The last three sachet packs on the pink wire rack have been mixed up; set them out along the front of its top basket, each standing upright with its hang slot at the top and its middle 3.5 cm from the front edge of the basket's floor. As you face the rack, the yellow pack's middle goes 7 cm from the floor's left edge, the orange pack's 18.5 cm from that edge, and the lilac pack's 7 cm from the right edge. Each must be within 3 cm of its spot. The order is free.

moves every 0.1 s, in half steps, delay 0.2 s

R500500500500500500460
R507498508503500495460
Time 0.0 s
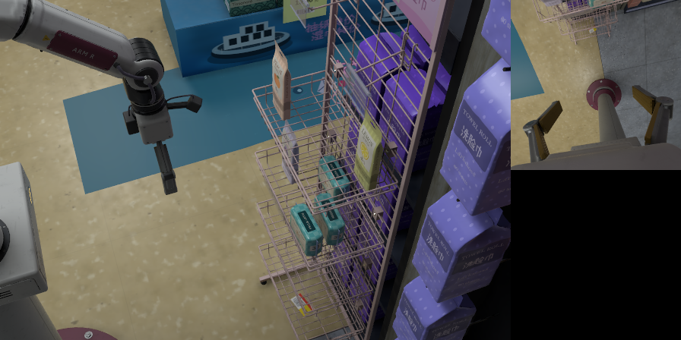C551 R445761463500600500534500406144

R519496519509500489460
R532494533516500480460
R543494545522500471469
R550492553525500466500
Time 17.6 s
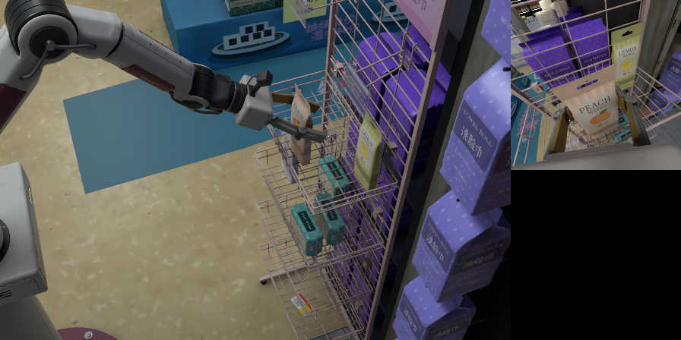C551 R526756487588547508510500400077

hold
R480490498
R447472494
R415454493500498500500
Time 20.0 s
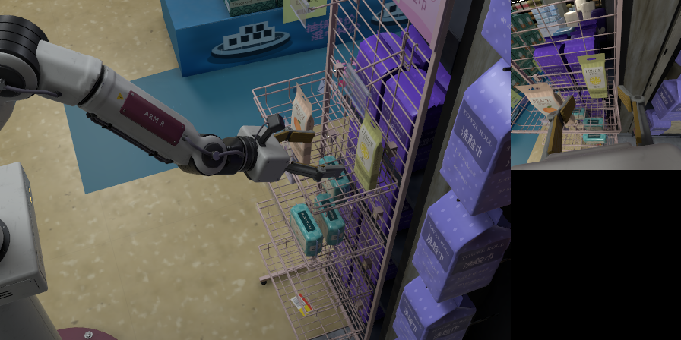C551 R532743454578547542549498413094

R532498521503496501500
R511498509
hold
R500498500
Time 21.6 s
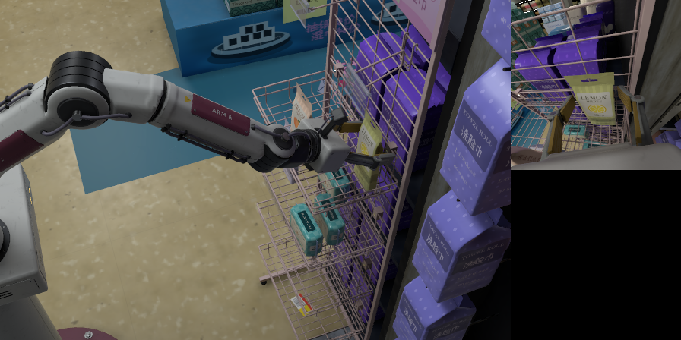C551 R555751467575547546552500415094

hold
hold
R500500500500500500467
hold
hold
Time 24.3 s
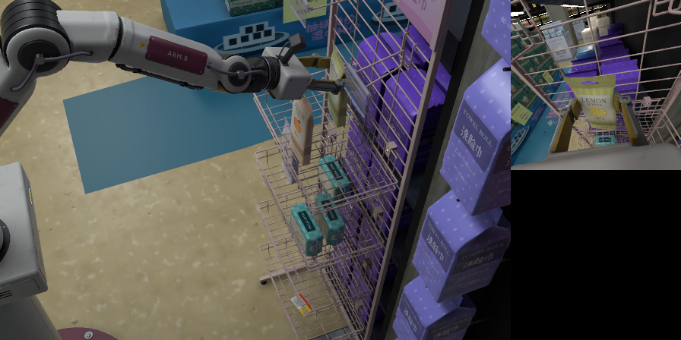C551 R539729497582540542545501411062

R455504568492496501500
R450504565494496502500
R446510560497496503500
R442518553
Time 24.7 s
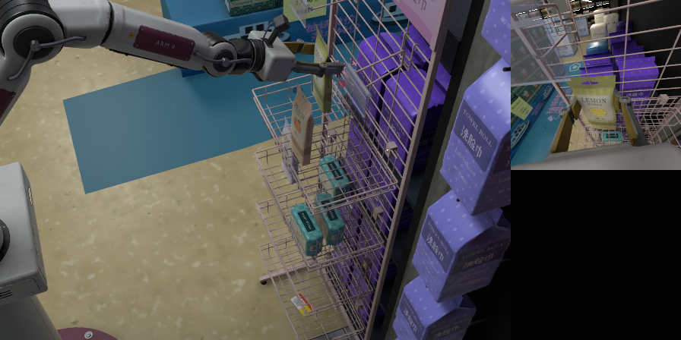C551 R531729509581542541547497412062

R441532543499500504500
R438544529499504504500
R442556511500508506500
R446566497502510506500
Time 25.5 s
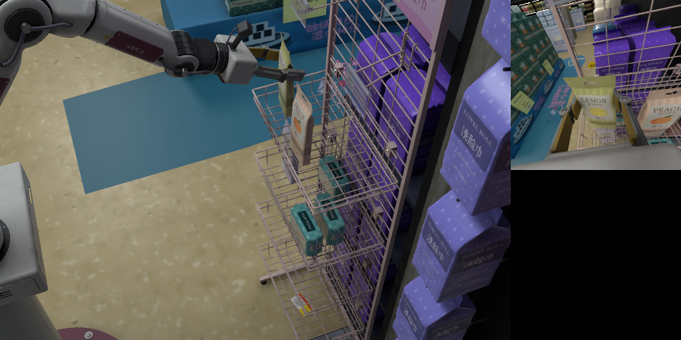C551 R513744517580546538543499410062

R497520497
hold
hold
hold
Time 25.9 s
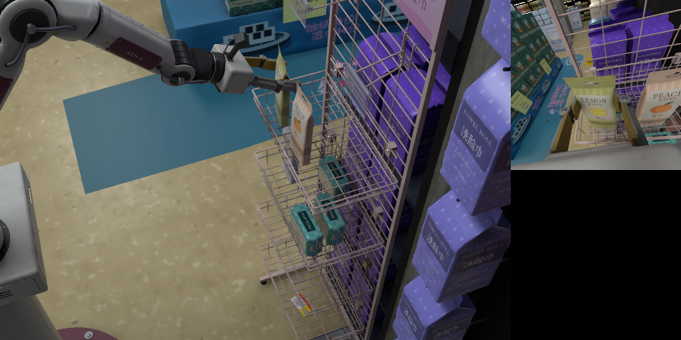C551 R512749516581547536541500409062

R500502500
R500506500
R500508500
R500510500
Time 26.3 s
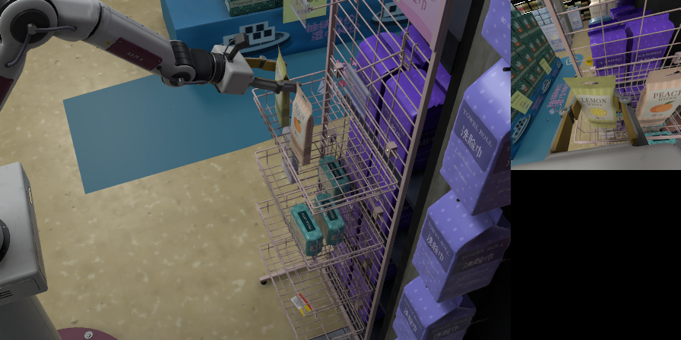C551 R512749516581547536541500409062

R500508500
R500506500500500500503
R500504500
R501504502500500500506
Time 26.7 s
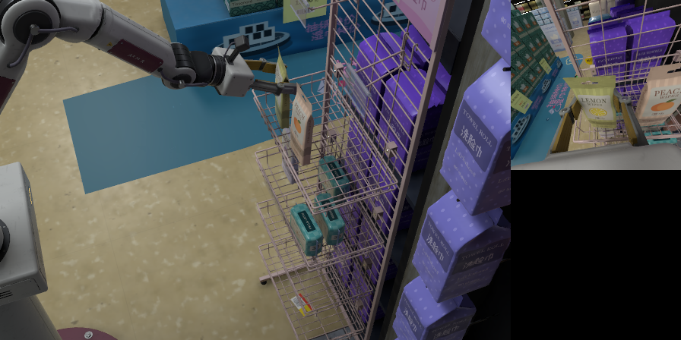C551 R512751516581547536541500409062

R503504503
R506502504500500500503
hold
hold
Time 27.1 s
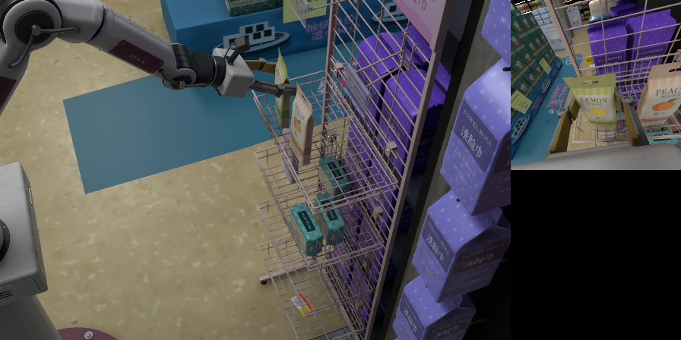C551 R512752516581547536541500409071

hold
R499500498
R497500497
hold
hold
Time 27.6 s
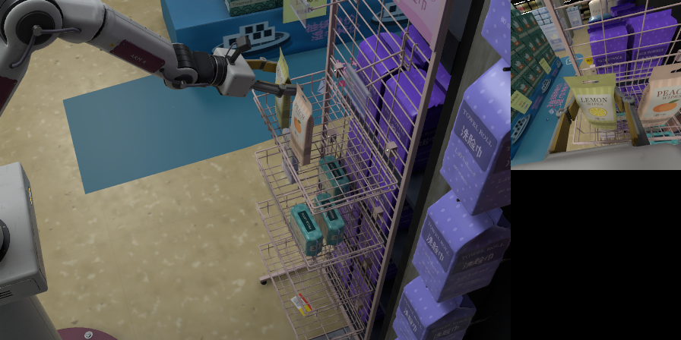C551 R512752517581547536541500409071

hold
R503500501
hold
hold
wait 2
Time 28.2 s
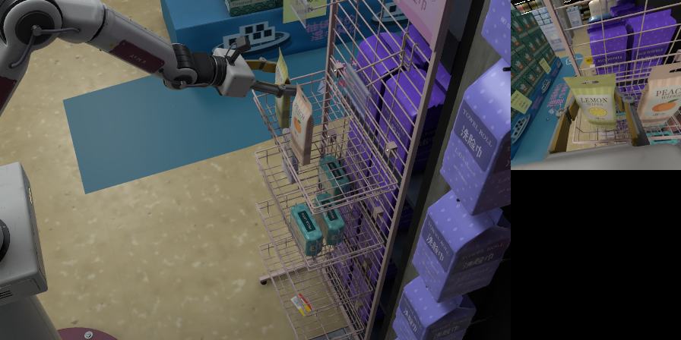C551 R512752517581547536541500409071

R497500499
hold
hold
R498500501
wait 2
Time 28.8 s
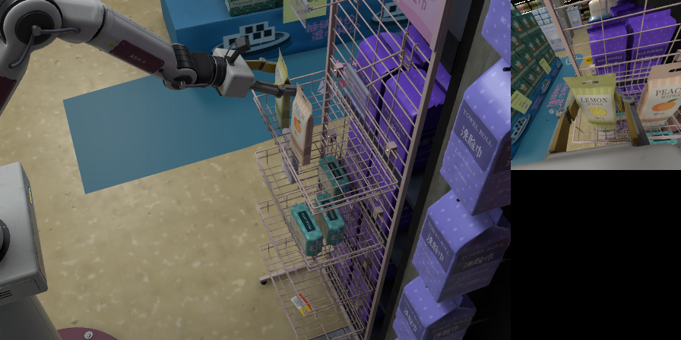C551 R512752516581547536541500409071

R502500499
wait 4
R498500501
hold
hold
hold
R498500501500500500503
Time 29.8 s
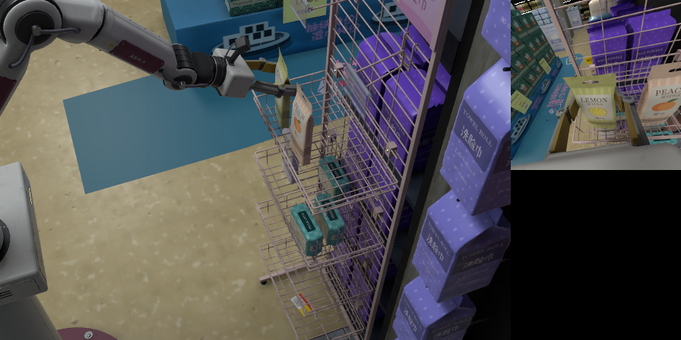C551 R512752516581547536541500409071

hold
R500500500500500500506
hold
hold
hold
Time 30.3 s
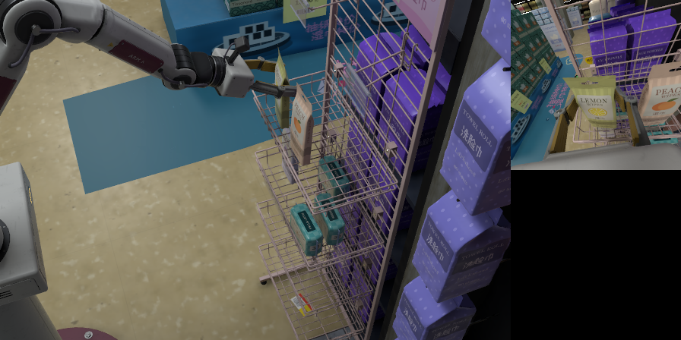C551 R512752516581547536541500409077

hold
hold
hold
hold
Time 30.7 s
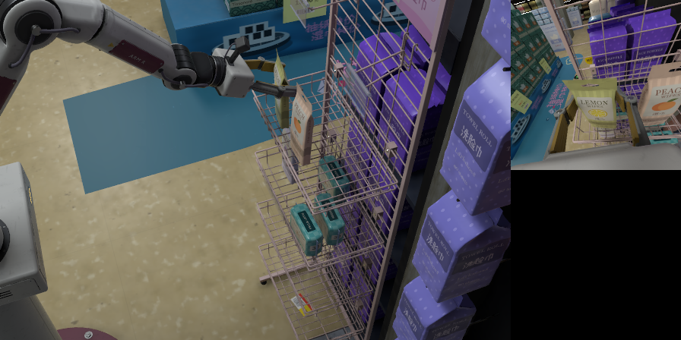C551 R512752516581547536541500409077

hold
hold
hold
hold
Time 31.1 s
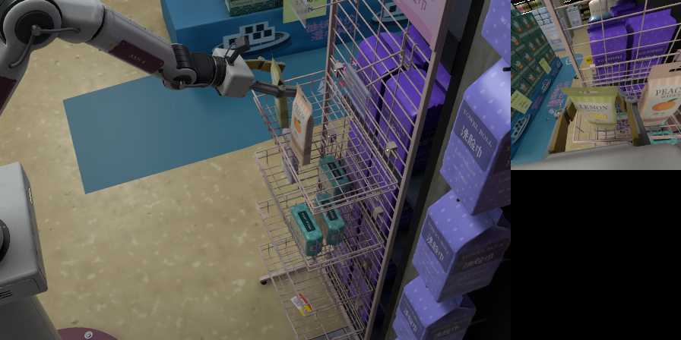C551 R512752516581547536541500409077

hold
hold
hold
hold
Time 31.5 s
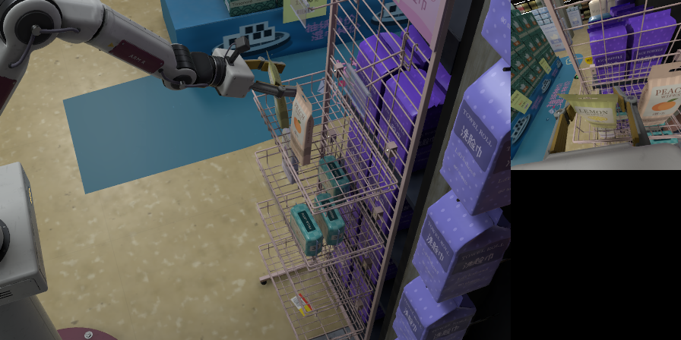C551 R512752516581547536541500409077

hold
hold
hold
hold
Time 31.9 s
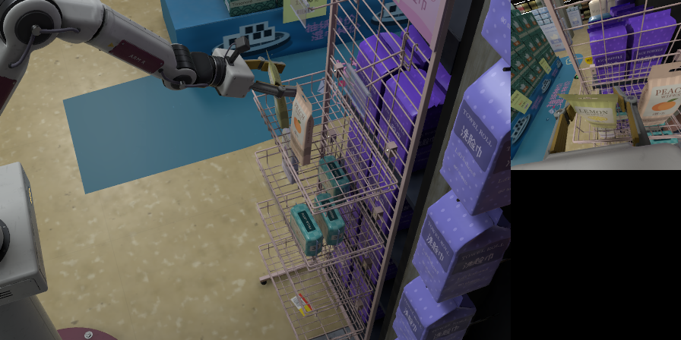C551 R512752516581547536541500409077

R503500501
R507500502
R509500501
R511500501
R509500501
R509500501
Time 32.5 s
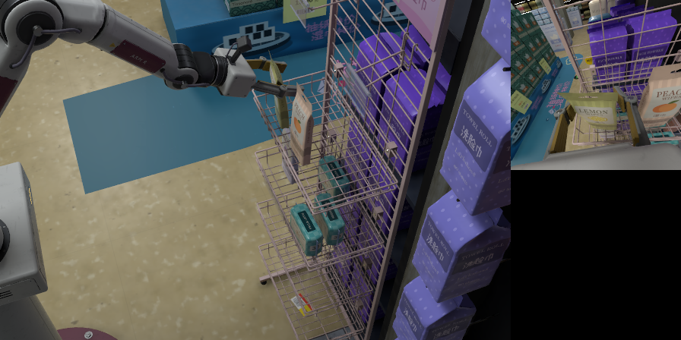C551 R513752517581547536541500409077

hold
hold
hold
R500500500500500500493
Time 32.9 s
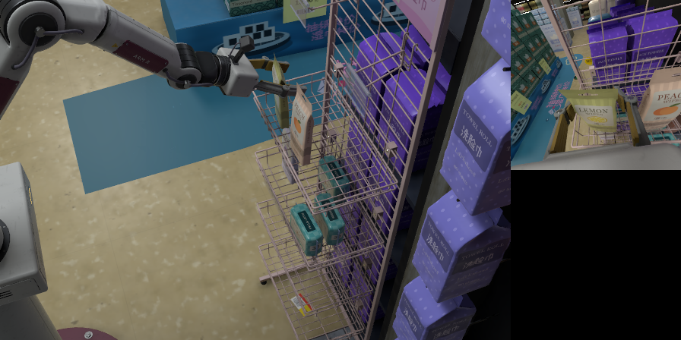C551 R514752517581547536541500409077

hold
hold
R503500501
hold
R501500502
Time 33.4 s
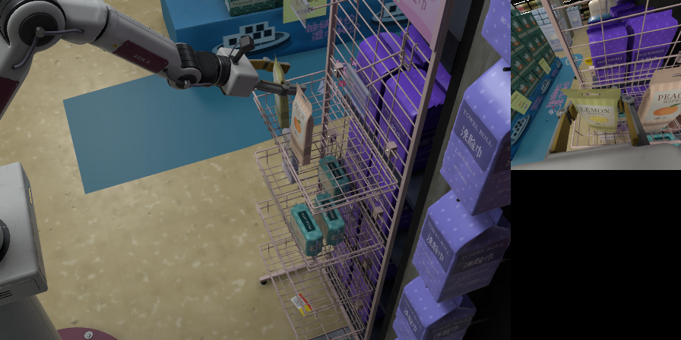C551 R514752517581547536541500409070

R497500503
hold
R499500503
hold
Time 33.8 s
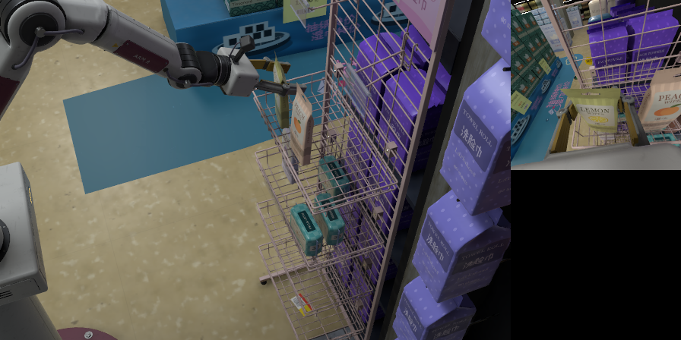C551 R514752517581547536541500409070

hold
R503500501
R505500503
R507500502
R507500502
hold
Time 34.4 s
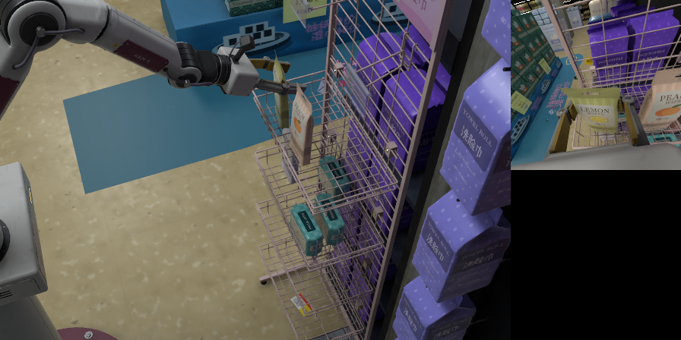C551 R514752518581547536541500409070

R503500501
hold
hold
R503500501
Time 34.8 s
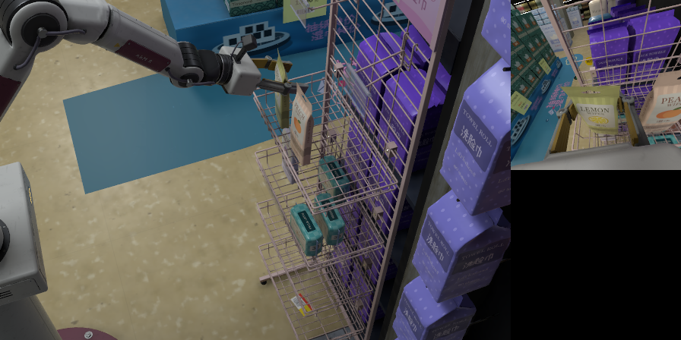C551 R515752518581547536541500409070

hold
hold
R502500499
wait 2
R498500501
hold
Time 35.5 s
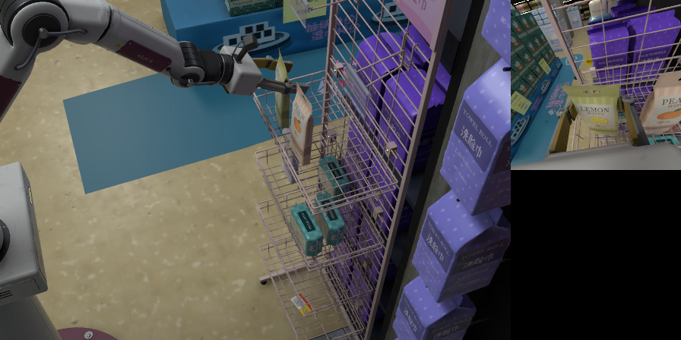C551 R516752518581547536541500409070

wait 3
R502500499
hold
hold
R503500501
hold
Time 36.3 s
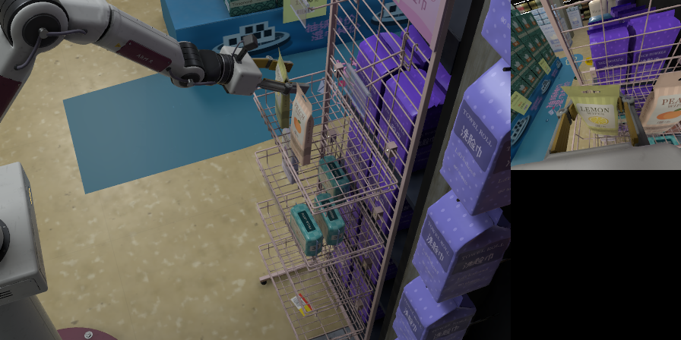C551 R516752518581547536541500409070

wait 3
R502500499
hold
hold
R498500501
hold
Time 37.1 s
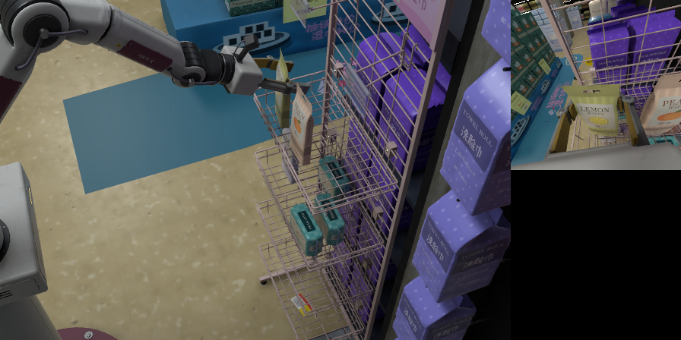C551 R516751518581547536541500409070

R496500499
hold
hold
hold
R500500500500500500504
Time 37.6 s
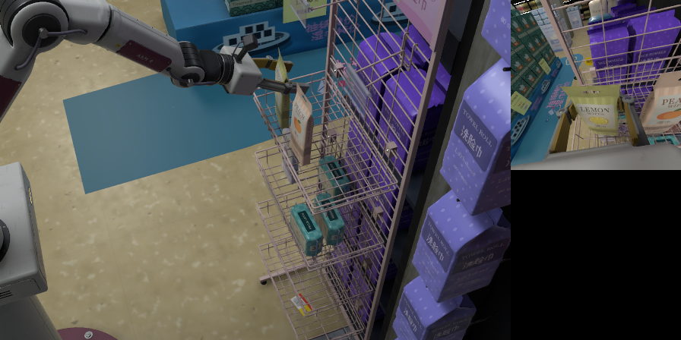C551 R516752518581547536541500409070

hold
R500500500500500500507
hold
hold
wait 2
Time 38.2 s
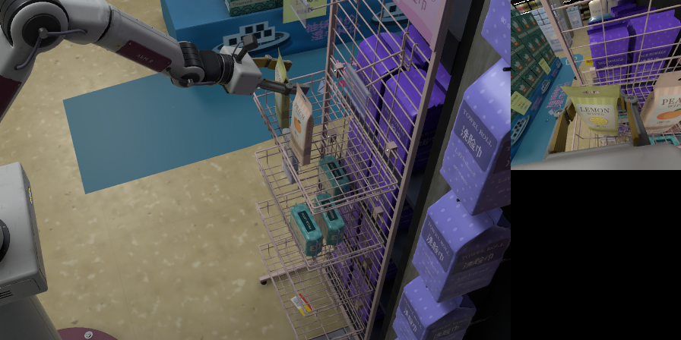C551 R516752518581547536541500409077

hold
hold
hold
R500500500500500500503
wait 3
R500500500500500500497
hold
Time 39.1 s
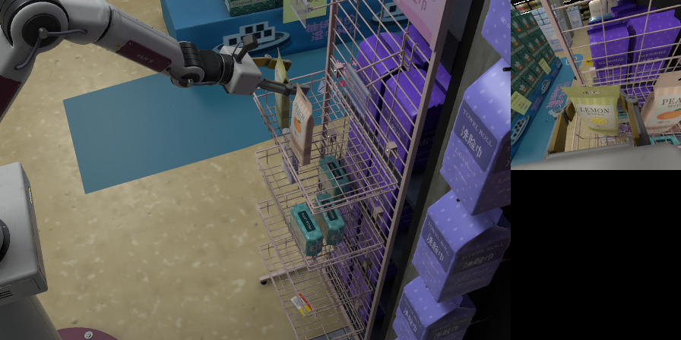C551 R516752518581547536541500409080

hold
hold
hold
hold
R500500500500500500509
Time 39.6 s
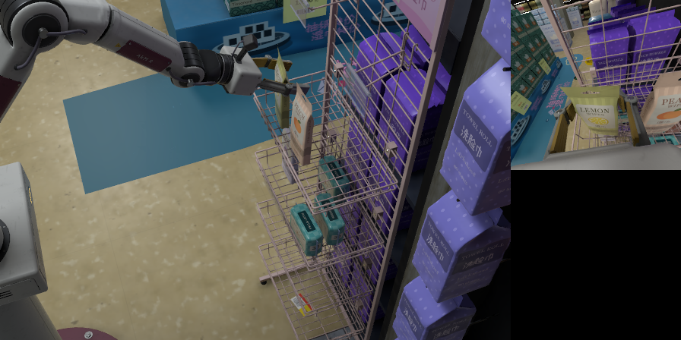C551 R516752518581547536541500409077

hold
hold
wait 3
R483490493
R451472479
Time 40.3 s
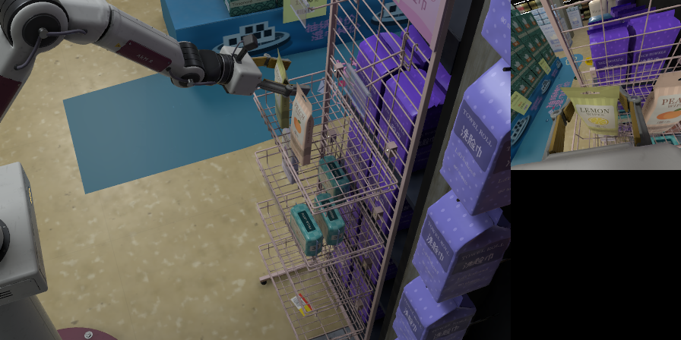C551 R516752518581547536541500409086

R425456466
R418456462
R424478462
R431512464
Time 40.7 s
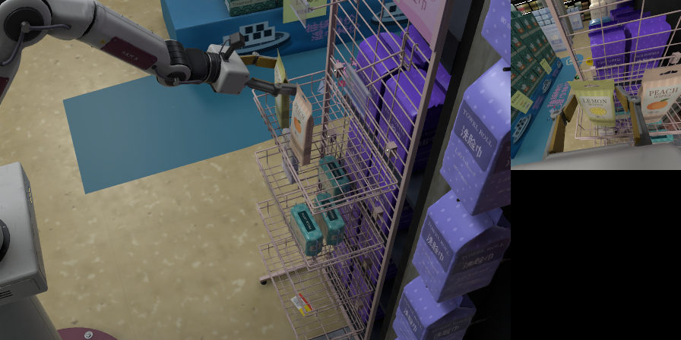C551 R508747514581547536541500409086

R436554467501500504508
R441588469
R449614473502500506500
R459624478501498504500
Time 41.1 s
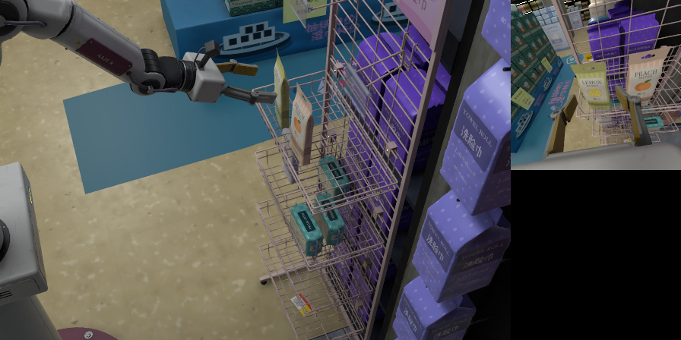C551 R496749508580547537541501409086

R474628486501496504500
R489628493501492502500
R507626502503490501500
R523620507501488497500
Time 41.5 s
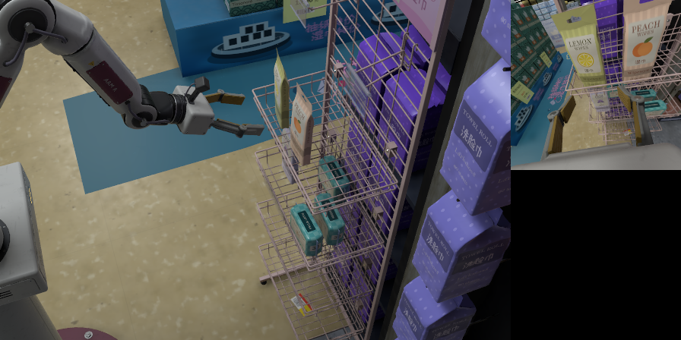C551 R489770505579548538542502409094

R542616513503486495500
R556612517501482491500
R561604519501482491500
R557586519501484489500
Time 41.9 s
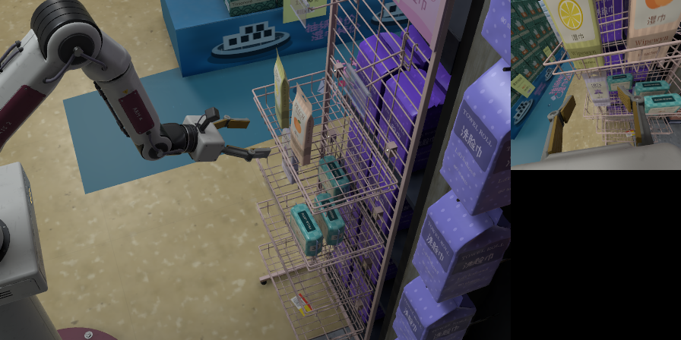C551 R494791506577547544549502413094

R543560515501488491500
R526532508
hold
hold
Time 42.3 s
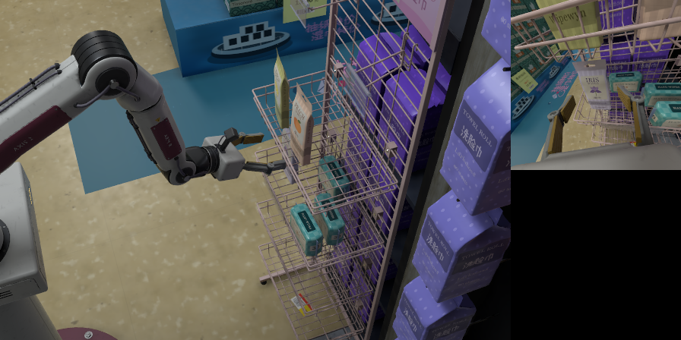C551 R503805509575542551556500417094

hold
R520510514
R539522529
R554532541500502500500
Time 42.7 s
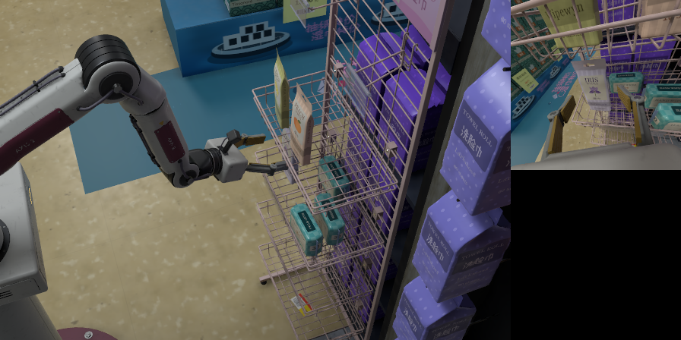C551 R504805509575542552557500418094

R554532541
R550528536
R544524531
R536520524
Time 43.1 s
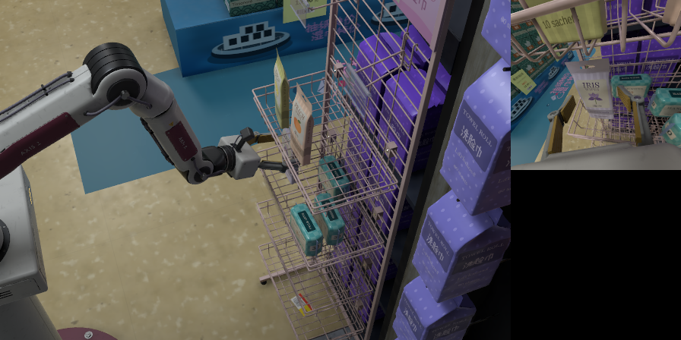C551 R512810516575542551556500417094

R528516520
R518510511
hold
hold
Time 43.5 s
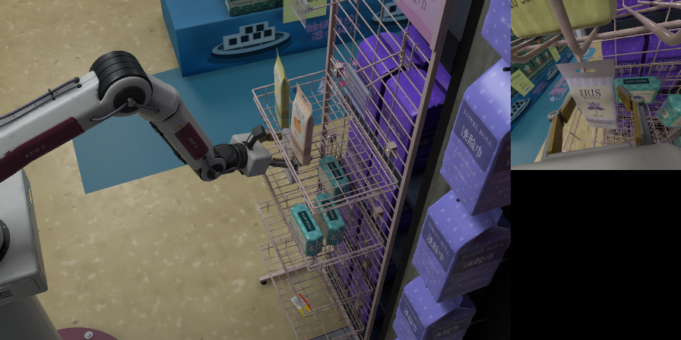C551 R518814520575542551556500417094

hold
R500500500500500500467
hold
hold
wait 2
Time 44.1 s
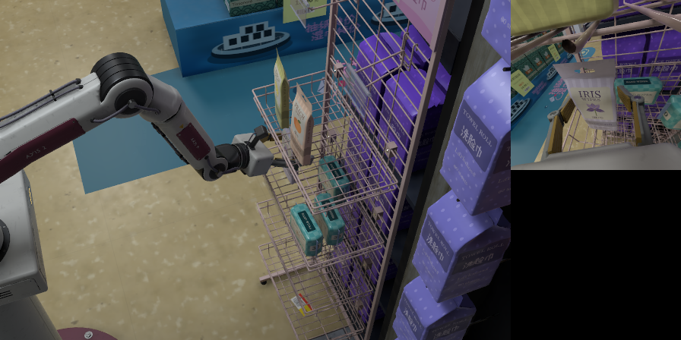C551 R519814520575542551556500417094

hold
R500498500
R500490500
R499482498
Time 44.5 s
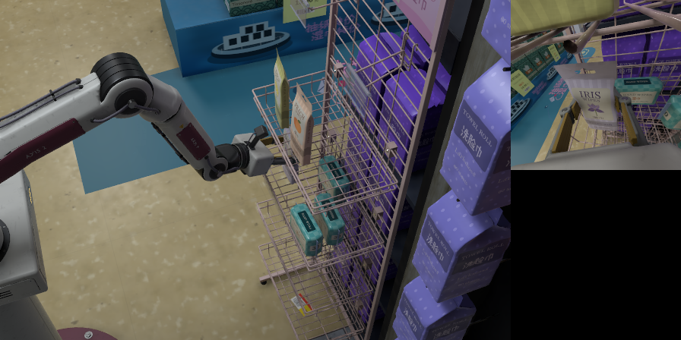C551 R519814520575542551556500417061

R493478492503500495500
R488480483505500490500
R480486471507500483500
R475490464509500478500
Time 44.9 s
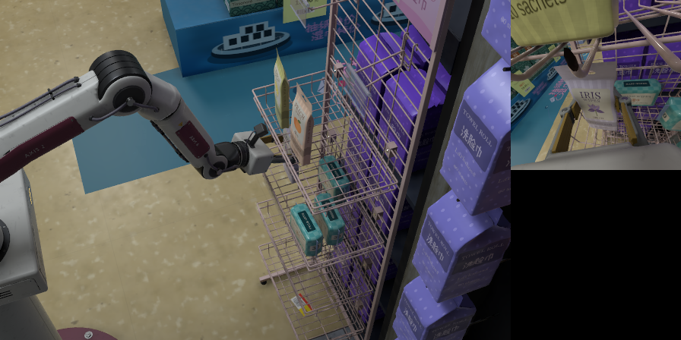C551 R519812520575542551556500417061

R471494457511500475500
R467492452512500473500
R466484448512500473500
R466474444513500475500
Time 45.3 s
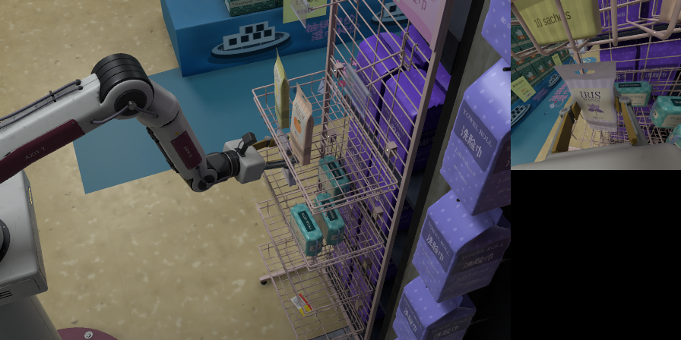C551 R515810515579531553556498417061

R466460442512500479500
R468450437511500484500
R469444441509500489500
R472444442506502494500
